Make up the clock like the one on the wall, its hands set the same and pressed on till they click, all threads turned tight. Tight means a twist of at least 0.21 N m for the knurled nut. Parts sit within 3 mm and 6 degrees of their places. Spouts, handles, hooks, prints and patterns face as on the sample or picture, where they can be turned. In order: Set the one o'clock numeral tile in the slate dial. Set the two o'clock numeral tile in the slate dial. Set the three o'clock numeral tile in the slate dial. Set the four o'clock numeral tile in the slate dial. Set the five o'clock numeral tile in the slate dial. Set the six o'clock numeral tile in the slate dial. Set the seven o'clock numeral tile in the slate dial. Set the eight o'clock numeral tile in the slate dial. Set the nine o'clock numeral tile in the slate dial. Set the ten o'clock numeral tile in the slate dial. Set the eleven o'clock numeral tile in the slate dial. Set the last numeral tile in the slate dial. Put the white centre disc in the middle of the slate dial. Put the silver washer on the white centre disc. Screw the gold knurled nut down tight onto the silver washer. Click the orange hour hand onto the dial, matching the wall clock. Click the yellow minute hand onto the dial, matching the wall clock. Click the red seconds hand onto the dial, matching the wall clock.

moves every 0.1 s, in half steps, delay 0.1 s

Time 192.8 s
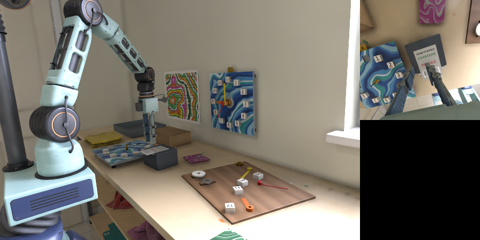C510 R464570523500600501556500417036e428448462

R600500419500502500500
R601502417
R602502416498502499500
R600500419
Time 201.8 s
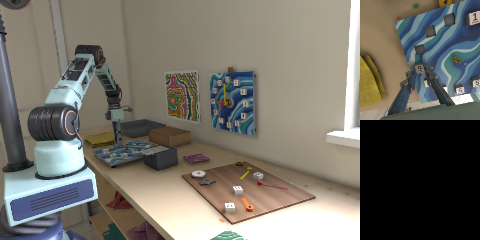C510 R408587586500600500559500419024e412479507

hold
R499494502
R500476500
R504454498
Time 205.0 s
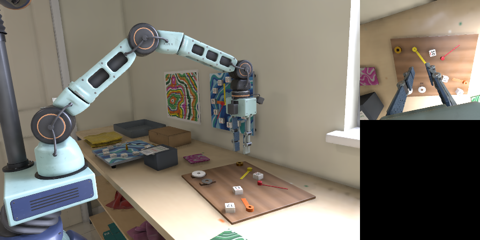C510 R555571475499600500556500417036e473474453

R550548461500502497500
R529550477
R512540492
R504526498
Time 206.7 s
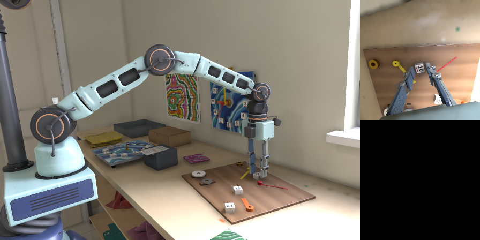C510 R565590468500600500556500417036e485490450

hold
hold
hold
hold
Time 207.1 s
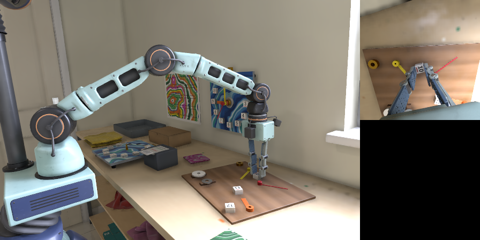C510 R565591468500600500556500417025e485491450

hold
R500496500
R500478500
R499454502
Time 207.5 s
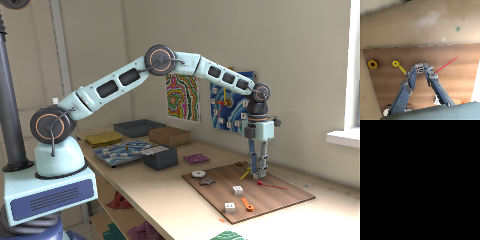C510 R565591468500600500556500417024e485490450

R490428510500498500500
R475414521500494500500
R448420545500484500500
R423436569499476502500
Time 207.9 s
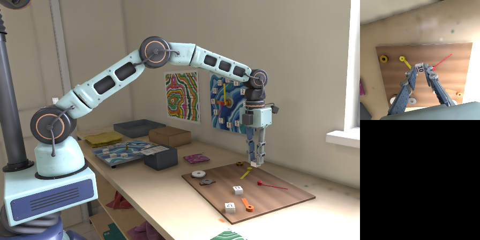C510 R563579469500600500557500418024e480483450

R407462582499470502500
R402486585499468502500
R398498587500466503500
R399498588500466503500
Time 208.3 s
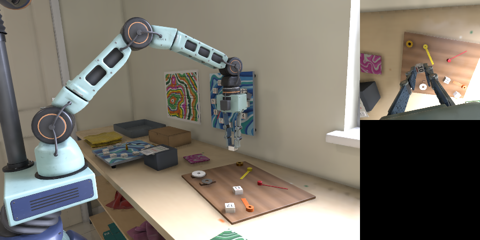C510 R543568487501600500574499432024e467468455

R399500588502466501500
R398500590502466501500
R401500587500466500500
R401500587499466502500
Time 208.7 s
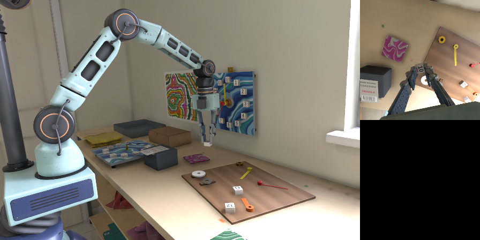C510 R521568506500600500588500453024e456461460

R398500590500466503500
R401500587502466501500
R401500587502466501500
R398498590502466501500
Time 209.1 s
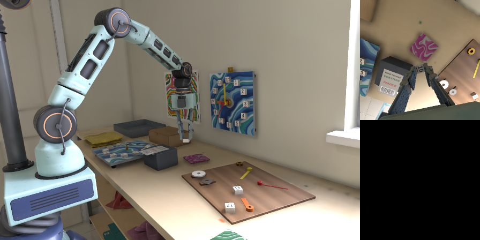C510 R499568524500600500598500478024e448458465

R401500587500468500500
R399500588500466500500
R399500588502466501500
R399500588502466501500e487518541
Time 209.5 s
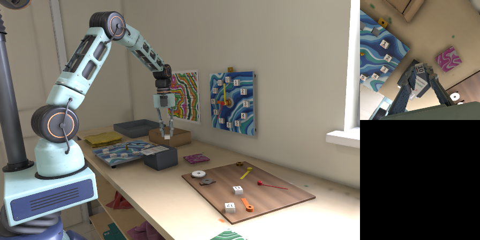C510 R477567544500600500600500503024e442459473

R399500588502466501500
R399500588500466500500
R401500587500468500500
R399502588502468501500
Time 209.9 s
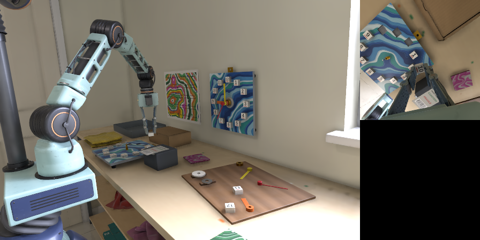C510 R455567562500600499596500529024e438464484

R399506588502466501500
R402514585502468501500
R414528574502476501500
R431542560503484500500
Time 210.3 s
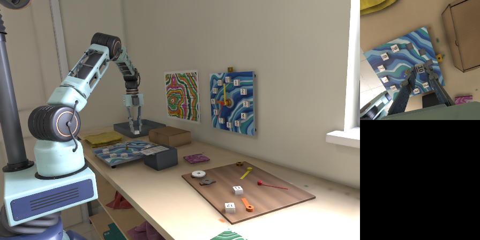C510 R433569581500600499586501551024e432474498

R454552540503490500500
R475552521
R492540509
R499526502
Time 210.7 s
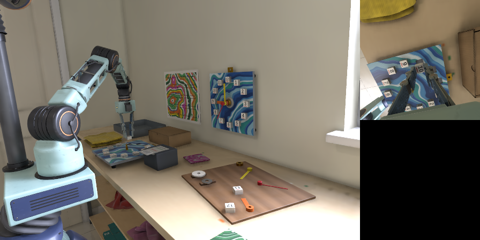C510 R421579591500600500581500559024e427483507

R500512500
hold
hold
R502506501
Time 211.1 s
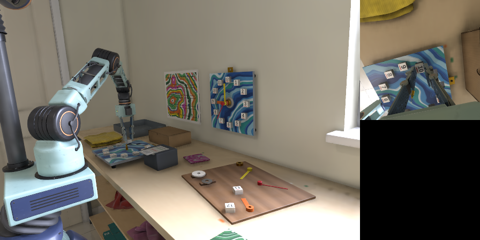C510 R421582591500600500581500558024e427485508

R502512501500498500500
R500514500
R500510500
R500508500
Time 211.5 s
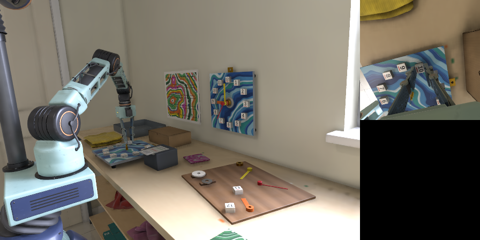C510 R421585591500600500581500559024e427486508

R499510502
R500518500
R500526500
R500528500
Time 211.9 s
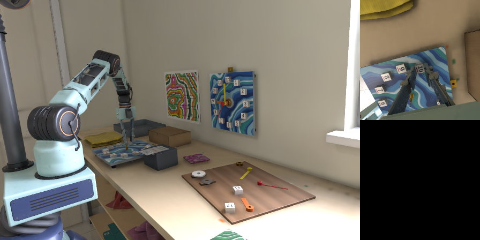C510 R421587591500600500581500559024e427487509

R500532500
R500534500
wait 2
R500518500
R500504500500500500512
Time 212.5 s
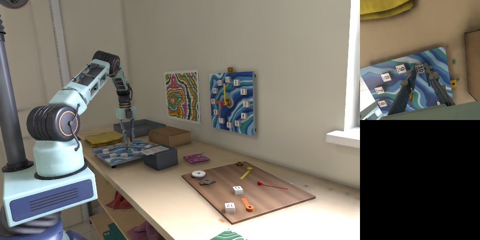C510 R421587591500600500581500559024e427487509

R500500500
hold
hold
R500494500
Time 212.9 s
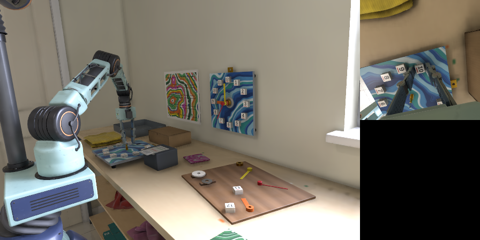C510 R421587591500600500581500559036e427487509

R500478500
R504456495
R516438480500502500500
R534432458
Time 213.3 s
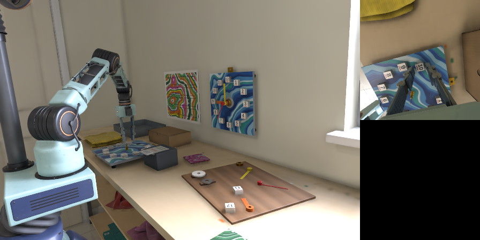C510 R422582591500600500581500559036e427484507

R557446430500506500500
R572468409499508502500
R582484396499510502500
R583494395497512500500
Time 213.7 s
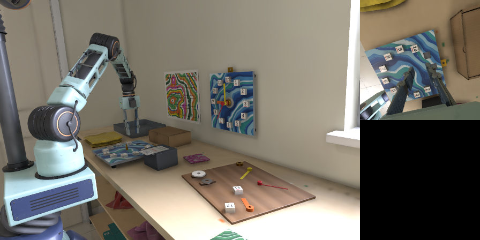C510 R433570577500600501583500556036e432470494

R581500398497512500500
R582500396498510499500
R581500398500510500500
R581500398499512502500
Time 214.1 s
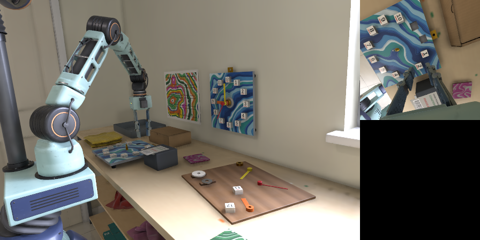C510 R451570554500600501587500549036e437459477

R582500396497512500500
R581500398498510499500
R579500400498510499500
R583500395497512500500
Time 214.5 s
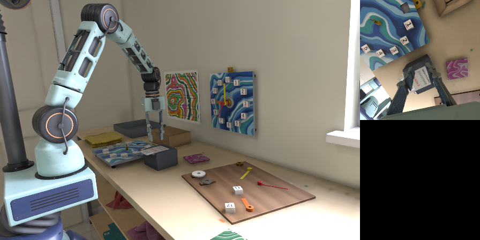C510 R469570532500600501591500541036e439453464

R581500398497512500500
R581500398498510499500
R582500396498510499500
R581500398500510500500
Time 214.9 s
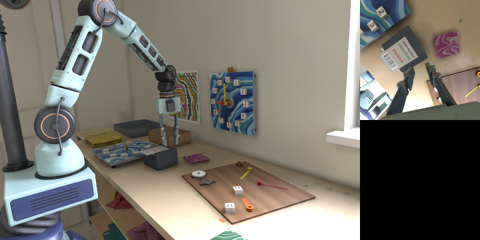C510 R487570510500600500594500533036e441450453

R581500398500512500500
R583500395498512499500
R582500396498512499500
R581500398498510499500
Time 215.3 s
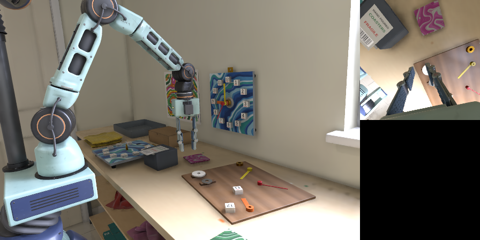C510 R505570487500600501597500525036e445451446

R579502397498510499500
R581502398498512499500
R581506398500512500500
R579512400498510499500
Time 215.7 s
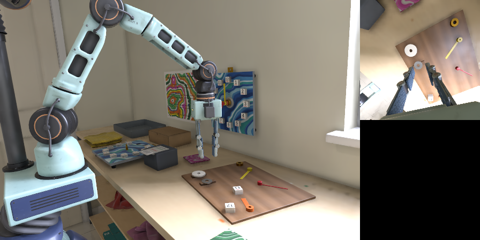C510 R523570465500600500599500517036e453454439

R568526414498506499500
R555538429498506499500
R536548452
R520550475
